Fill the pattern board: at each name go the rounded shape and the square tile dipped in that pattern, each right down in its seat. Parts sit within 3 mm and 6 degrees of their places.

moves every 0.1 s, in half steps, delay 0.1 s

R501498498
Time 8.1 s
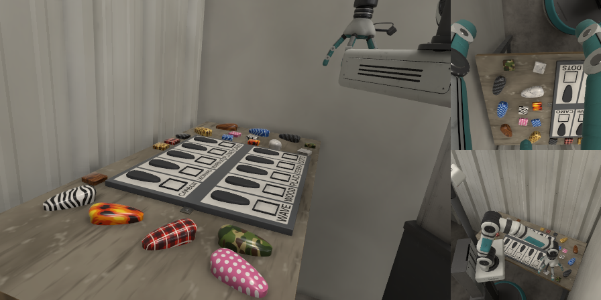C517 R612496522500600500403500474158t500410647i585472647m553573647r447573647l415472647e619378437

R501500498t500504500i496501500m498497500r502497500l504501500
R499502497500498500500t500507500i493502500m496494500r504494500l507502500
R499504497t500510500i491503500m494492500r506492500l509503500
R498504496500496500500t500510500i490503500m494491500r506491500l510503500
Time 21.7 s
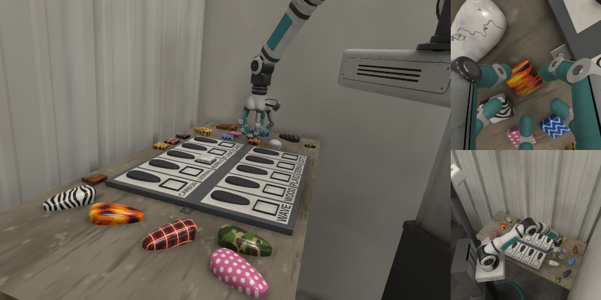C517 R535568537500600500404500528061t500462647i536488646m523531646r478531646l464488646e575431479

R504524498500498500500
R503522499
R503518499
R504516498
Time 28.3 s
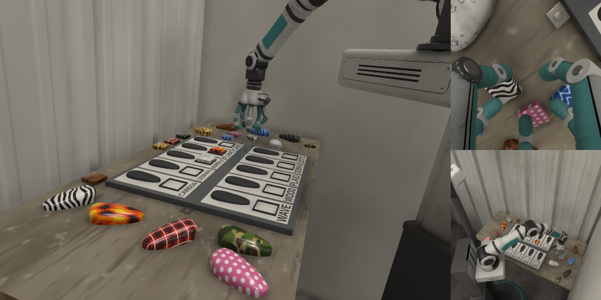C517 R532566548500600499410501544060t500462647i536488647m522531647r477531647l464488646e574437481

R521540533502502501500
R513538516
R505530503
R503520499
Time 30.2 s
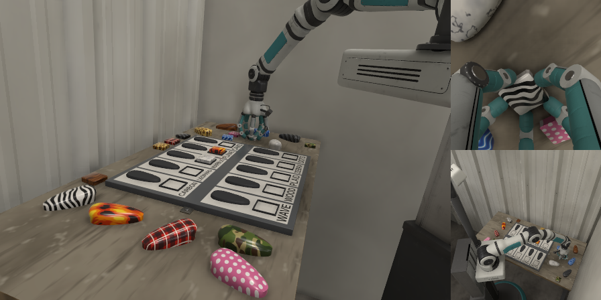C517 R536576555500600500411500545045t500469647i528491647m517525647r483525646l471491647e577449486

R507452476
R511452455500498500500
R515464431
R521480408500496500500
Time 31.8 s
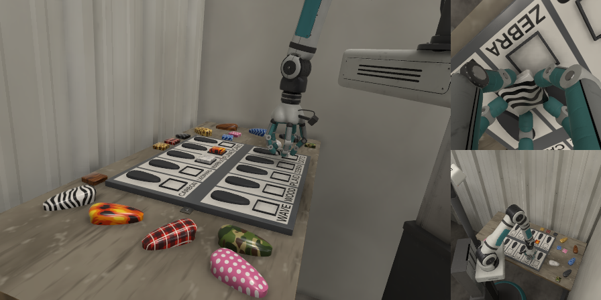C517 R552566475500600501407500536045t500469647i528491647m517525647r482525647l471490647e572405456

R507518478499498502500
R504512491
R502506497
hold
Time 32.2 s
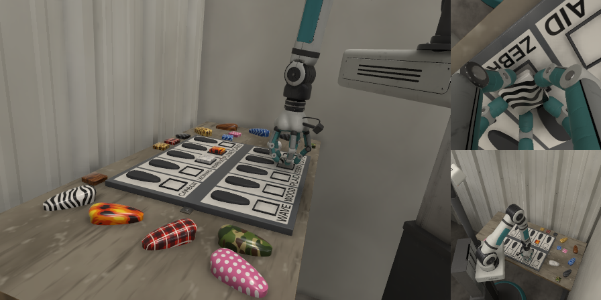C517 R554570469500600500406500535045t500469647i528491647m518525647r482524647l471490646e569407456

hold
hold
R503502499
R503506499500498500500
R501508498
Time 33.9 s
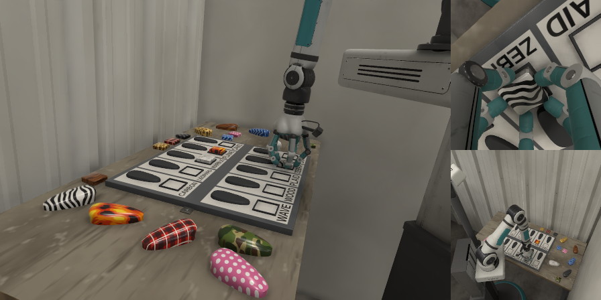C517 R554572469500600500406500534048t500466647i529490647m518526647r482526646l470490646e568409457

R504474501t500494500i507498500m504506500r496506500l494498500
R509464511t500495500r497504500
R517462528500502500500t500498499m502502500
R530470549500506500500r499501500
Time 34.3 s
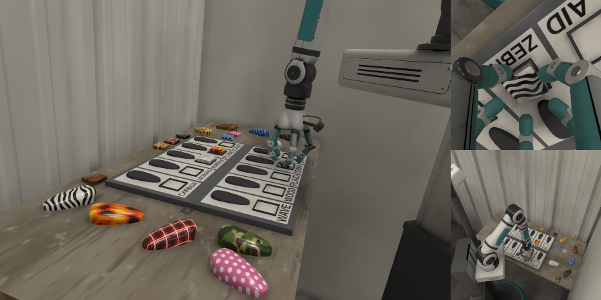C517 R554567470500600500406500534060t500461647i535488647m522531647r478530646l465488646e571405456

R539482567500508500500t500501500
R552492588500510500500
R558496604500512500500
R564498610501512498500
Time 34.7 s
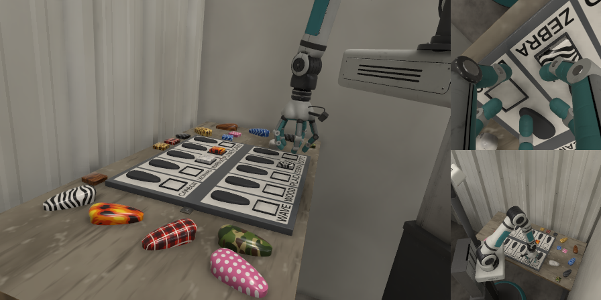C517 R564563487500600499408500540061t500462647i537488647m523531647r478531647l464488646e584403465

R566498614501514498500
R566498614501514498500
R566498614502512501500
R564500613502512501500
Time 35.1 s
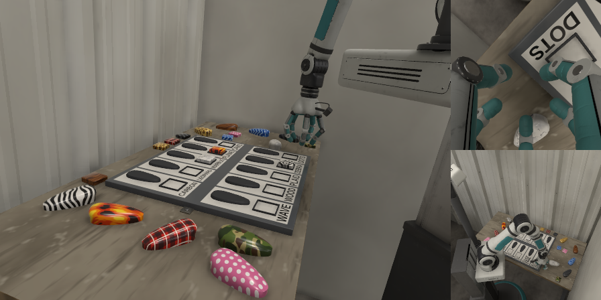C517 R576563509500600499412500548061t500462647i537488647m523531647r477531647l464488646e593407473

R565500611501512498500
R560506605501512498500
R555516594501512498500
R544528575503510499500
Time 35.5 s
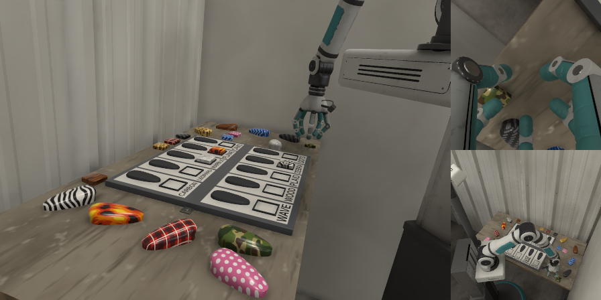C517 R589564533500600499417500555061t500462647i537488647m523531647r477531647l464488646e603414482

R533536555503506499500
R519540532
R510538514500502500500
R505530503
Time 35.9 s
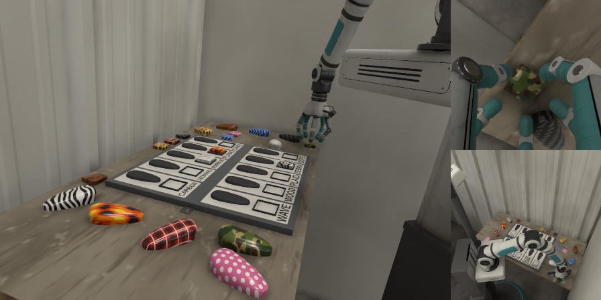C517 R596571546500600499420500560061t500462647i537488647m523531647r477531647l464488646e607425489

R502520501
R501510498
hold
hold
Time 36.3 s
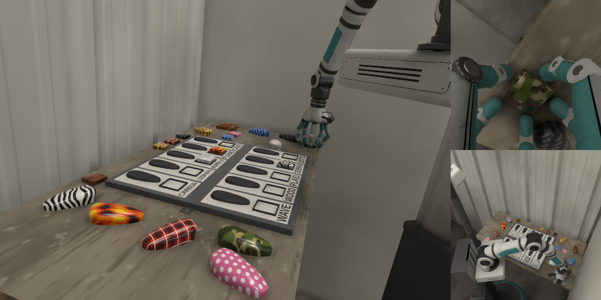C517 R597577547500600499420500560061t500462647i537488647m523531647r477531647l464488646e607429491

Rt500502500i498501500m499499500r501499500l501500500
Rt500506500i495502500m497496500r503496500l504502500
Rt500509500i492503500m495493500r505493500l507503500
Rt500508500i490503500m493491500r506491500l510503500
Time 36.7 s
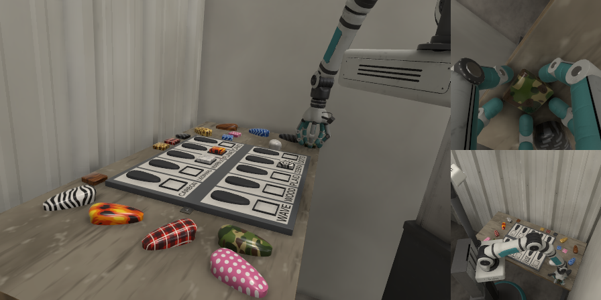C517 R597576547500600499420500560052t500467647i533490647m521528647r480528647l467489646e607429491

Ri495501500m497496500r503496500l506502500
Rt500501500i499500500m497496500r500499500l499500500
Rt500504498i494502497m497497498r503496498l503501498
Rt500505498i493502497m496495497r504495497l506501498
R501496498
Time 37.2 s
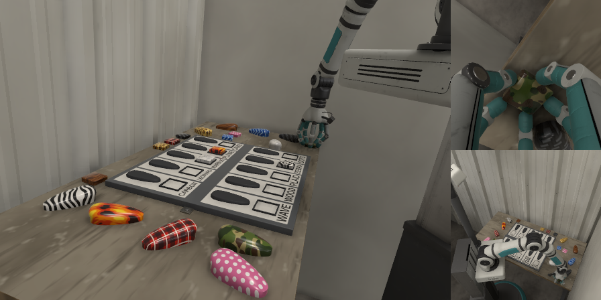C517 R597576547500600499420500560045t500470647i530491647m517524647r481525647l470491646e607429491

R501484498m498495498
R498470496502498501500l505501498
R484456492502490501500
R467450485500482500500
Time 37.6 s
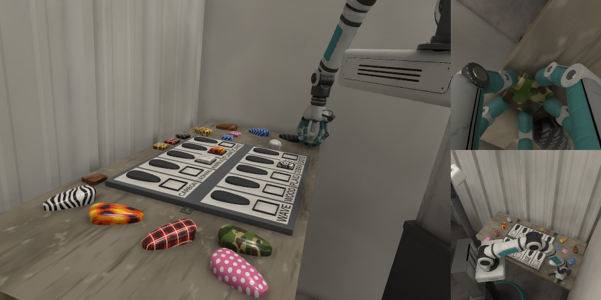C517 R596572547500600500419500559044t500470647i530491647m518524647r481524646l470491646e606424489

R440460474500470500500
R414476467500458500500
R392490457500446500500
R379496451500438500500
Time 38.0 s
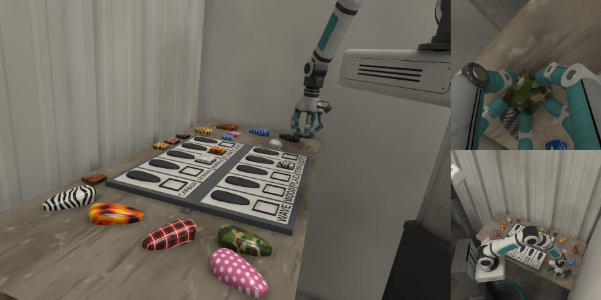C517 R584566542500600500409500541044t500470647i530491647m518524647r482524646l470491646e600420485

R372498446500434500500
R371498448500434500500m497496498r504497498l505500498
R372498446499434502500
R374498447499434502500
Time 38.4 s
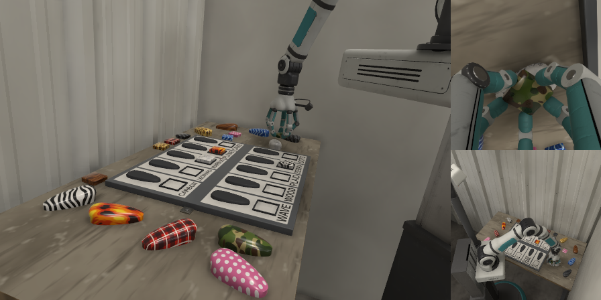C517 R556565531501600500400501494044t500470647i530491647m518524647r482524646l470491646e584420479

R373498449499436502500
R373498449499436502500
R384498451499440502500
R396500457501446503500
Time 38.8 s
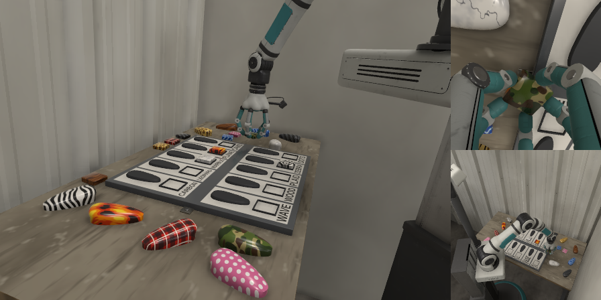C517 R528566520501600500415500447044t500471647i530491647m518524646r482525646l471491646e570424471

R420506466501458503500
R443514474500470500500
R468518486500484500500
R487516494499492502500r505498499l505500499
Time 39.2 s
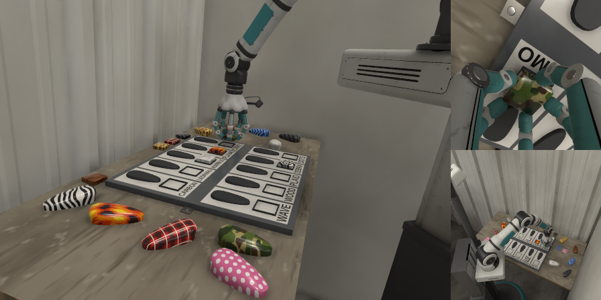C517 R508568512501600500438501422044t500471647i530491647m518524646r482525646l471491646e560431466

R499508497
hold
hold
R503498499
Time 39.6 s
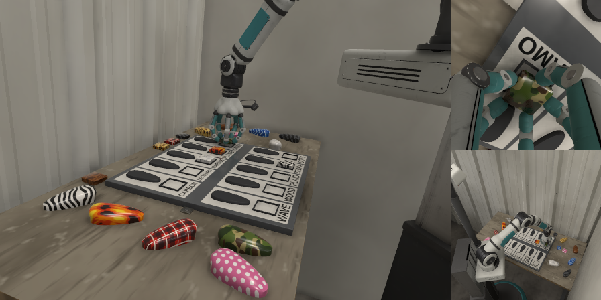C517 R508570512500600499439500420044t500471647i530491647m518524647r482525647l470491646e559432466

hold
R506502499502502501500
R507506500502504501500
R507508500500504500500
R503508499
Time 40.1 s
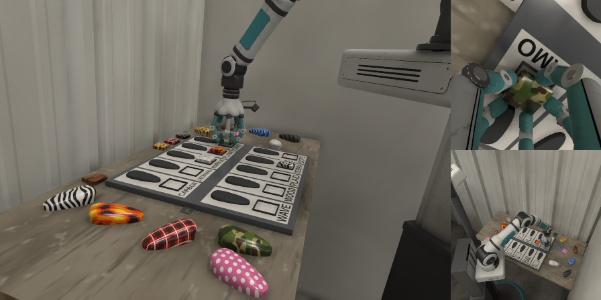C517 R508571512500600500438500421044t500471647i530491647m518524647r482525647l470491646e559432466

hold
hold
R503502499t500503499i495502498m498496499r502498499l503499499
Rt500501500i498501500m499499500r501499500l501500500
Rt500499500i501500500m500501500r500501500l499500500
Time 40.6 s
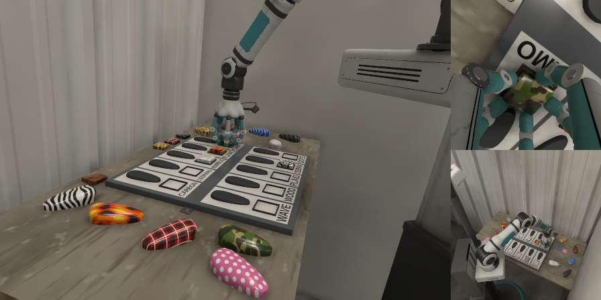C517 R508572512500600500438500422044t500471647i530490647m518524646r482525646l471491646e559433467

R503500499r500501500
Rt500499500m501501500r499501500l499499500
R502496497i501500499m501501500r499502500l498499500
R502486497t500497499i503499499m502503500r497504500l496498500
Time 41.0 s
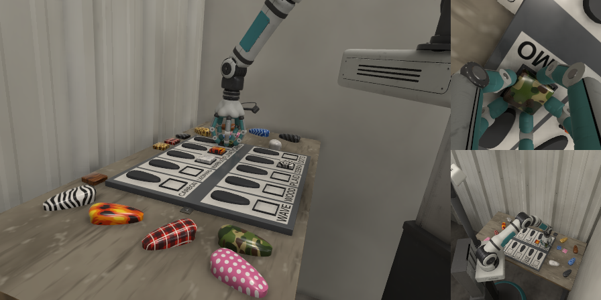C517 R508572512500600499438500422047t500469647i532490647m519525646r482526646l470491646e559433467

R504476501t500493499i506498499m504506500r496506500l492497500
R514466504t500490499i508497500m506508500r494508500l490497500
R529460510t500489500i510497500m507510500r493509500l489496500
R548466518500502500500t500489500i511496500m507510500r493509500l489496500
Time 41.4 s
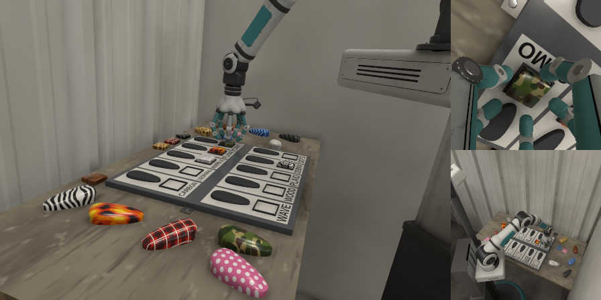C517 R510567513500600500438500422062t500461646i538488646m523531646r477532646l462488646e561430466

R567478526500504500500t500489500i511496500m507510500r493509500l489496500
R589490536500504500500t500491500
R605496541500504500500l496499500
R614498545500504500500
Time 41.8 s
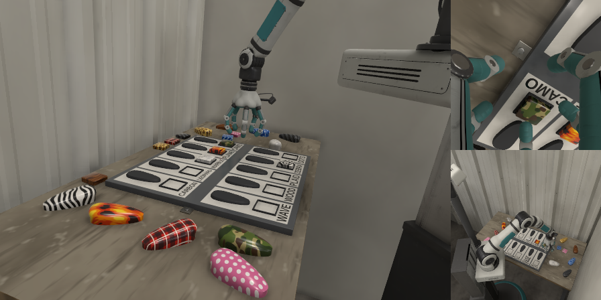C517 R529563521500600500435500424087t500448646i549484646m530541646r470542646l450484646e571422471

R614498545501504498500
R602498542501504498500
R586502533500504500500
R565512524
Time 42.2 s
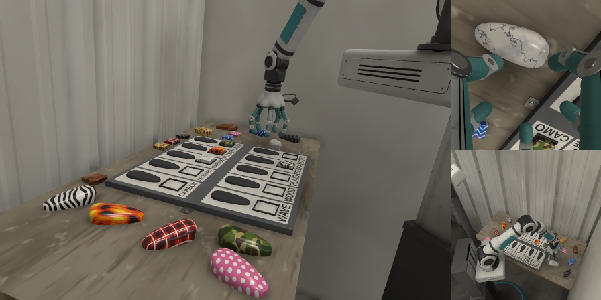C517 R548563529500600500433500425089t500447646i550484646m531542646r469542646l450484646e580419476

R548522518501502498500
R528524509
R512518503
R506508499
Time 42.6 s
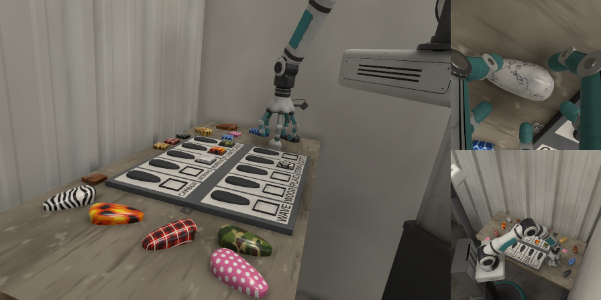C517 R557568533500600500432500426089t500447646i550484646m531542646r469542646l450484646e585422480

hold
hold
hold
R500512500
R500526500
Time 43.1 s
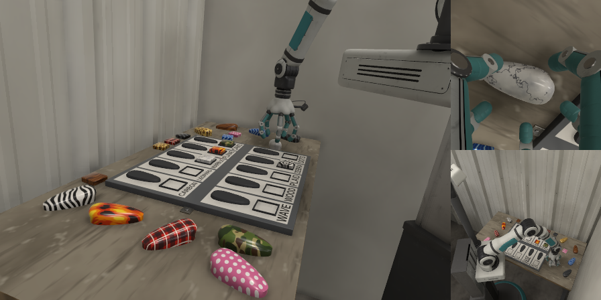C517 R557569533500600500432500426089t500447646i550484646m531542646r469542646l450484646e584423481

R501530498
R501526498
R502520497
R504514498
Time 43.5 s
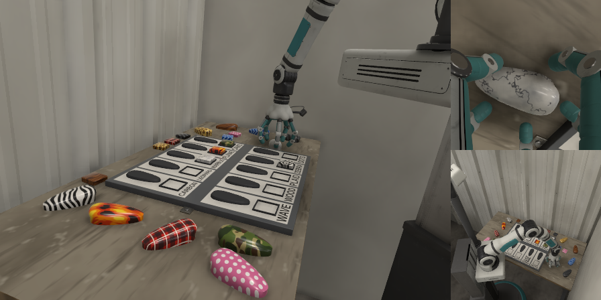C517 R557575533500600500432500426089t500447646i550484646m531542646r469542646l450484646e583428483

hold
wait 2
Rt500501500i499501500m499499500r501499500l501500500
Rt500505500i495502500m497496500r503496500l505501500
Rt500508500i492503500m495493500r505493500l508502500
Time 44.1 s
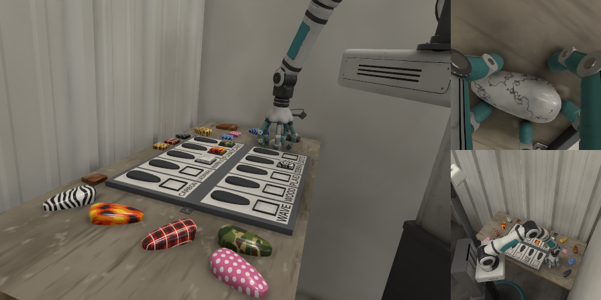C517 R557577533500600500432500426088t500448646i550484646m531542646r470542646l451484646e583429483

Rt500511500i489503500m493491500r506491500l510503500
Rt500511500i489503500m493491500r507491500l511504500
Rt500502499i497501499m498497499r502497499l503501499
Rt500504498i494502498m494492497r504495498l508502498
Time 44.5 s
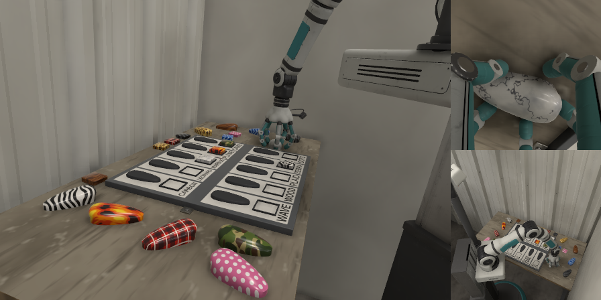C517 R557577533500600500432500426071t500456647i540487646m526536647r475534646l457487647e583429483

Rt500508497i490503496m490487495r506492496l514503496
R501496498r506492497l514503496
R501484498t500509498m491489496
R499470497i498501499r501498499
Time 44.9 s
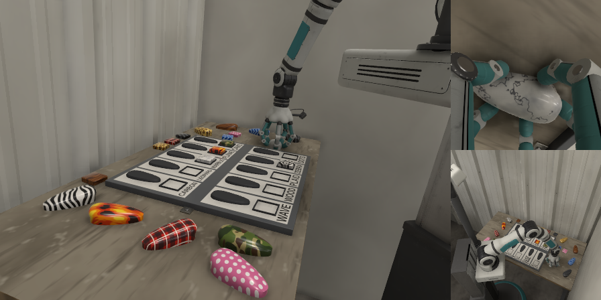C517 R557576533500600500432500426063t500457646i531490643m525535646r481526643l459488646e583428483

R488452489500508500500l513501496
R472444477500518500500l513500497
R450448464500530500500
R432464450499542502500
